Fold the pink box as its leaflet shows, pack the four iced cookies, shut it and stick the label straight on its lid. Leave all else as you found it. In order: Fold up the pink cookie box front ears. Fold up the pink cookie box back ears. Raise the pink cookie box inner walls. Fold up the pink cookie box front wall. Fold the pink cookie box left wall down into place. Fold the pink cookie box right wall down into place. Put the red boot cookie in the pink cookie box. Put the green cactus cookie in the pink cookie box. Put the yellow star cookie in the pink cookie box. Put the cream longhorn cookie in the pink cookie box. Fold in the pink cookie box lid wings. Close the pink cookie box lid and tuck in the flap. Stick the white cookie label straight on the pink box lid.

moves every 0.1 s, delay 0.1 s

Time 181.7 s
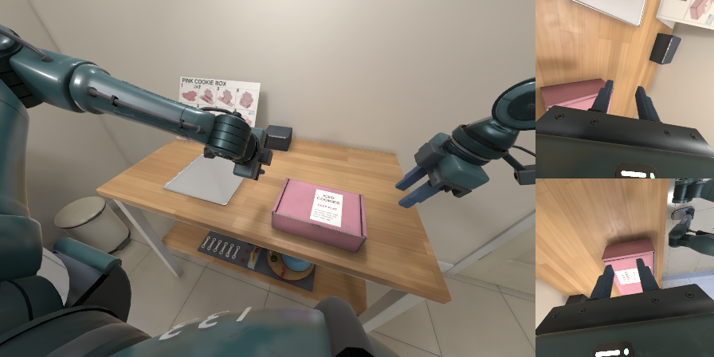C540 R574571320478596516467508406040e627524248 L498573356523571567523429567040e415508315 E519540

done
